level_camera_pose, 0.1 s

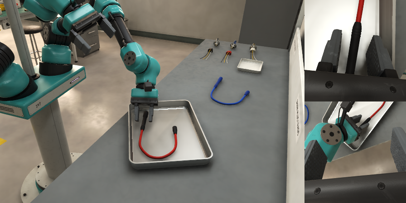R -162 213 722, 67 69 -29, -60 26 -76, 94. L -30 491 709, -5 76 -64, -100 0 8, 38. Camera 528, 0 51 86, 100 0 0
R459553430567569471440526424094 L492623427495576436400500508038

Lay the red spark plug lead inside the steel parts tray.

L492613428495576436400500508076
